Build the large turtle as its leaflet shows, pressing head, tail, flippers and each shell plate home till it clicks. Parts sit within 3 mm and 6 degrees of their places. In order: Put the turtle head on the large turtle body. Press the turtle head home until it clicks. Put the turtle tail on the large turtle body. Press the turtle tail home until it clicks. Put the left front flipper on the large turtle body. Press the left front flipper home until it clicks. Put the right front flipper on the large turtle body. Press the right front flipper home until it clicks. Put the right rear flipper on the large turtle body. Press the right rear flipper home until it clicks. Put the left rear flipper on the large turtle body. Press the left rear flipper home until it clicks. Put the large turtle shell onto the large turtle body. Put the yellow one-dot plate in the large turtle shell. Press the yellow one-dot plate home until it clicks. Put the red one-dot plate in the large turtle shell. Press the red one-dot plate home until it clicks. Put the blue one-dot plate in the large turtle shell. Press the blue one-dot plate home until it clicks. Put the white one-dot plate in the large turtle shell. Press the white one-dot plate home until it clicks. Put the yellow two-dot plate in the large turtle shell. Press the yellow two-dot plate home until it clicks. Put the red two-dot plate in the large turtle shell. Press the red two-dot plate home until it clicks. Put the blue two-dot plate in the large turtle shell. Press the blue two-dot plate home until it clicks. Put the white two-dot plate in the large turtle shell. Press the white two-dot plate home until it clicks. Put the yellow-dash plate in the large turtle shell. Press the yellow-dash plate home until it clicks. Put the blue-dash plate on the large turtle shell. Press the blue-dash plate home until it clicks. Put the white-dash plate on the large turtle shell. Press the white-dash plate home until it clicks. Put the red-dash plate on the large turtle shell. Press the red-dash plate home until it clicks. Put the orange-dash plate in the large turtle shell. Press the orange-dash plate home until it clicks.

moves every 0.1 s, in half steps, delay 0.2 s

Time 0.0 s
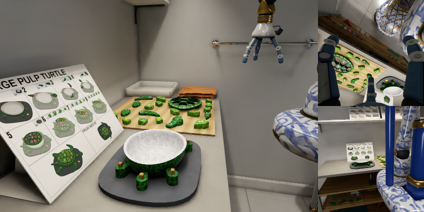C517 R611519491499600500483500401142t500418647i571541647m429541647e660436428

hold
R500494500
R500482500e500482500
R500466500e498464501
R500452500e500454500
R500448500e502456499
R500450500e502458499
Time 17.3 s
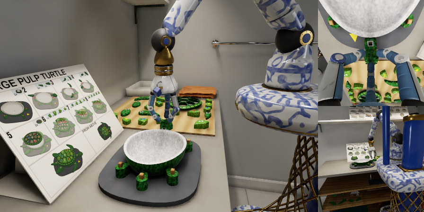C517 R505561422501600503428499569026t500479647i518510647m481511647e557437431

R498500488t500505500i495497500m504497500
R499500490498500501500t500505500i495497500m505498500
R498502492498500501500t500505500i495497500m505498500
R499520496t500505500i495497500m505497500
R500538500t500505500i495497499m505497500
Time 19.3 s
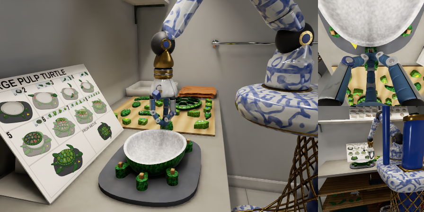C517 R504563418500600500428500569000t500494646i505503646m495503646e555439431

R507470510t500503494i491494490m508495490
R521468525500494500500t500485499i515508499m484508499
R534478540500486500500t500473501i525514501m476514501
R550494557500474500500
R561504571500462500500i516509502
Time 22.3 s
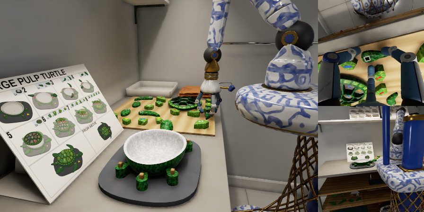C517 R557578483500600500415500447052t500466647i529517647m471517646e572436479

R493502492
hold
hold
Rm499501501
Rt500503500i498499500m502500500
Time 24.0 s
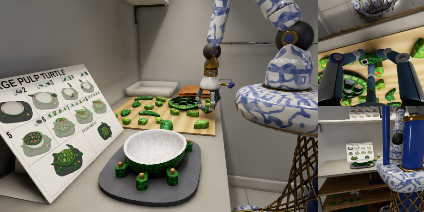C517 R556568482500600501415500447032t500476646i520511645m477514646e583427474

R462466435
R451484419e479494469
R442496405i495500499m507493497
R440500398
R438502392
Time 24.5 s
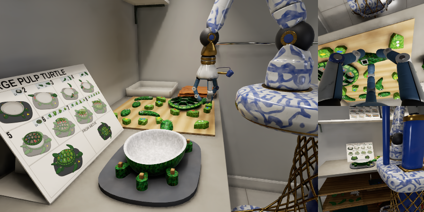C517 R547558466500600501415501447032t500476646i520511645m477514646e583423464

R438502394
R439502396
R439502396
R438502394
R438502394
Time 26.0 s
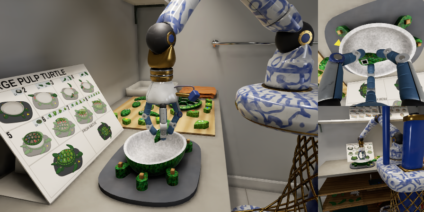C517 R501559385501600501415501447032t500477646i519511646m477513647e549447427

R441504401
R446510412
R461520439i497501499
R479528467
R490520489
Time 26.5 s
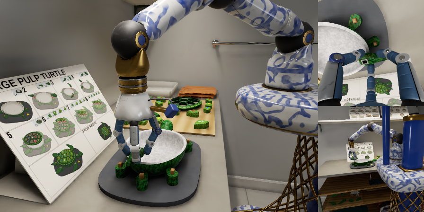C517 R486561357501600501415501447032t500477646i519511646m477513647e542472406

R497508497
hold
hold
hold
hold
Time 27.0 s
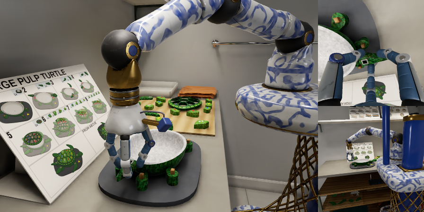C517 R484565354500600500415501447033t500477646i519512646m477513647e542476405

R514504498501500502500t499507498i492498498m514490493
R527508493501498504500t499509497i491497497m516489492
R535508491501496504500
R529508493499496503500t499508497m514490493
R518508496t499508497i492498497
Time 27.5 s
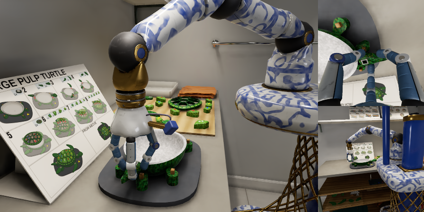C517 R488566353498600501416499446031t500477646i518511646m477513646e543472404

R508506499
R502506499
R500508500
R500510500
R500510500
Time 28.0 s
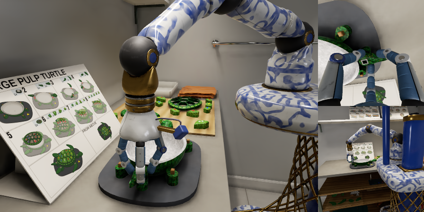C517 R491568352498600500417498445031t500477646i518511646m477513646e543470405

R500512500
R500510500t499508497i493499498m514489493
R500506500
hold
hold
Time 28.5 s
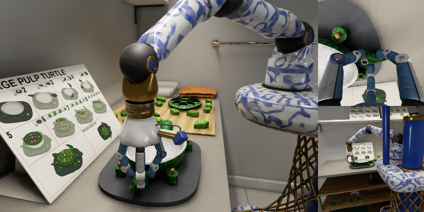C517 R490571352498600500417498445031t500477646i519511646m477513646e543472404

Rt499506498i494499498m511492495
Rt500502499i498500499m504497498
Rt500499500i501500500m499500500
Rt500499500i501501500m499500500
Rt500498500i502501500m499501500
Rt500498500i502502500m498501500
Rt500494500i506504500m496502500
Rt500494500m496502500
Ri505503501m498501500
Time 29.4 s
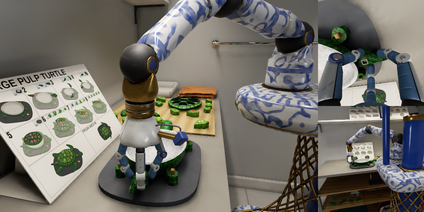C517 R490571352498600500417498445037t500474646i521512646m475515647e543472404

hold
R500498500m501499500
R500490500i501500500
R500480500
R500474500
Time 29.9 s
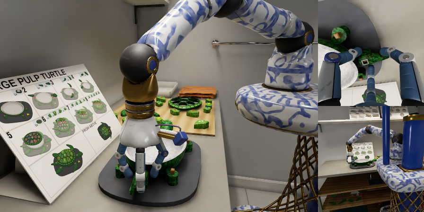C517 R490571352498600500417498445047t500469646i526516647m472516647e543472404

R500472500
R500482500
hold
hold
hold
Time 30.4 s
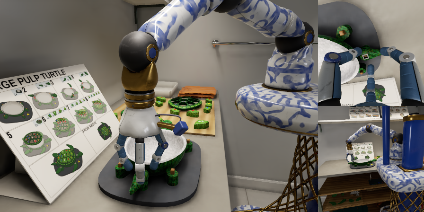C517 R490565352498600500417498445047t500469646i527516647m473515647e544469405

R499500504t500504500i496497500m505498500
R500500506502504499500
R498498507502506499500t500504500i496498500m505497500
R500498506499508498500t500504501i495498500m505497500
R499500509499510498500t500504501i495498500m505497500
R499500509499510498500t500504500m505497500
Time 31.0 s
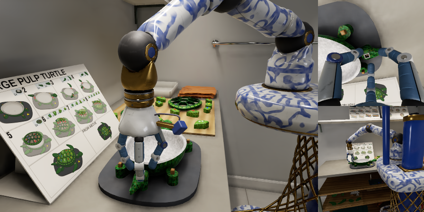C517 R490565353499600501415499448036t500473646i523513647m478513647e544469405

R499500509499510498500t500506500i496497500m505497500
R499498509500510500500t500506500i496497500m505497500
R501500508500508500500t500505500i496497500m505497500
R502500506500506500500t500506500i495497500m505497500
R499500504499504498500t500506500i495497500m505497500
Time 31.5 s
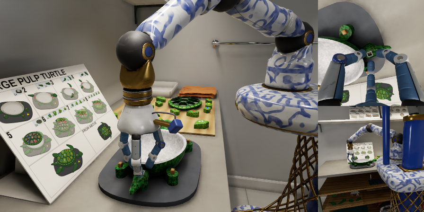C517 R490565356500600500410500456021t500481647i517509647m485509647e543468406

R499500504499504498500t500506500i495497500m505497500
R499506503500502500500t500506500i495497500m505497500
R501510502t500506500i495497500m505497500
R502518499t500506500i495497500m505497500
R500522500t500506499i495497499m505497499
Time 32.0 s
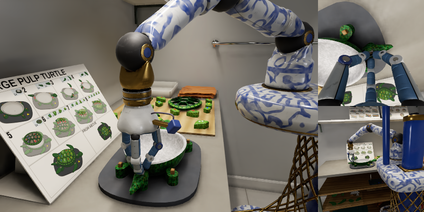C517 R490566356500600500409500458005t500490647i510505647m492505647e543468407

R500526500t500502499i498499499m502499499
R500534500t500512493i486492491m515491490
Rt500522486i474486480m527485479
R500528500t500528481i468482471m534480469
R502510499m533481470
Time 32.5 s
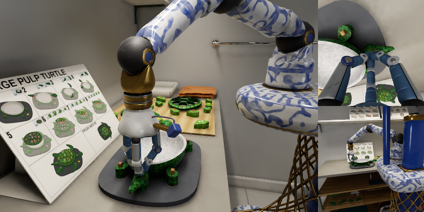C517 R490568357499600500409499458000t500494646i505503646m494504646e543470406

R503488497m532481471e499492509
R503476497
R500470500i470482472m532481471
R501482502
hold
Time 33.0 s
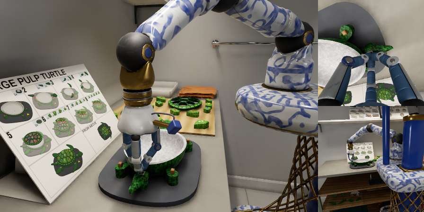C517 R490564356500600500409500458000t500495645i505503645m495504646e543468408

hold
R499480509t500525483i470483473m531481471
R499462523t500516489i479487482m523486481
R500462559t500499497i497498495m504497494
R500478592t500486501i511507501m489507500
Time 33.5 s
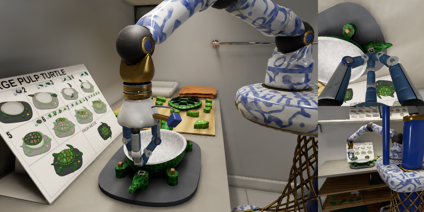C517 R490561358500600500409500458000t500495646i505503645m495503646e543466408

R500494616t500486501i513508502m487508501
R500502624i511508503
R499506628
R499508633i502501500
R500508630
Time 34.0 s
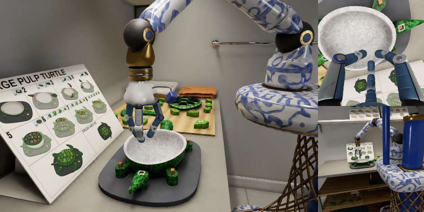C517 R489558387499600500409499458025t500480647i517511647m483510647e545452428

R499508628t500501500i500499500m500499500
R500508630
R500508630m501499500
R500506630e510498577
R499508628e512504576
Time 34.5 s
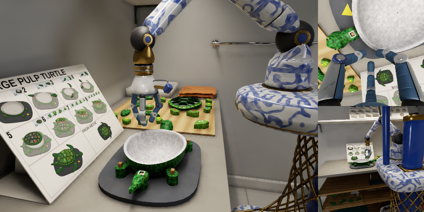C517 R489560421500600500409500458025t500480647i518510647m482510647e548447446

R499508628499500498500e512506570
R499508628e513508565
R498508631
R498508629
R499508628
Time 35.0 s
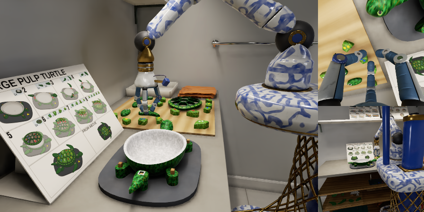C517 R488562455500600500409500458024t500480647i518510647m483510647e550449465

R500508630
R499508628
R499508628
R499508628
R498508629
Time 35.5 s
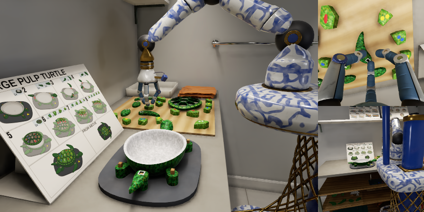C517 R487564485501600500409500458024t500480647i518510647m483510647e553454477

R498508631
R499508628
R499508626
R498508616
R497508595
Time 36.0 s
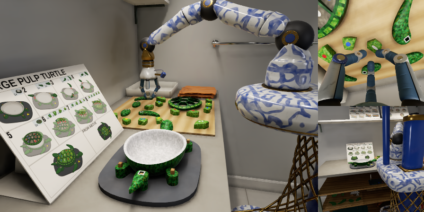C517 R487566522501600500409500458024t500480647i518510647m483510647e555471493

R499506568
R498502534
hold
hold
hold
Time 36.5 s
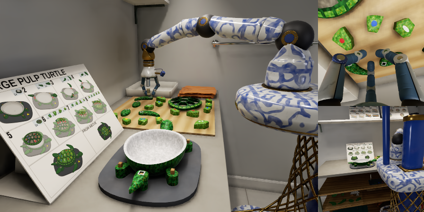C517 R486568538500600500409500458024t500480647i518510647m483510647e553484496

hold
B501499500
B506492500
B514480500
R499502504 B523468500
B529461500
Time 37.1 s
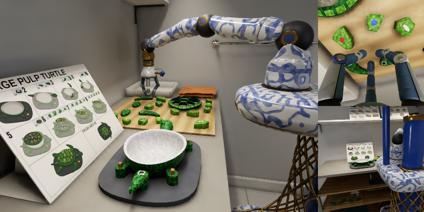C517 R485567539500600501409500458024t500480647i518510647m483510647e551484500

B529462500
B523469500
B513482500
hold
hold
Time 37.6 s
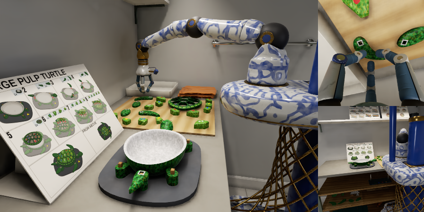C517 R476568560500600500409500458024t500480647i518510647m483510647e543484519

hold
hold
hold
hold
R502508499t500503500i497498500m503498500
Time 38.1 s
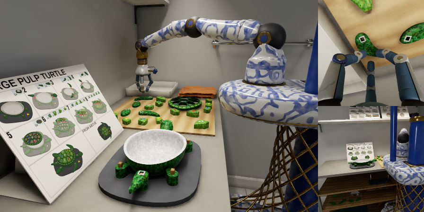C517 R476567560500600500409500458024t500480647i518510647m483510647e543484519

R503516501t500505500i495497500m505497500
R504522501t500505500
R504524501t500505500i495497500m505497500
R504524501t500505500i495497500m505497500
R502524499t500505500i495497500m505497500
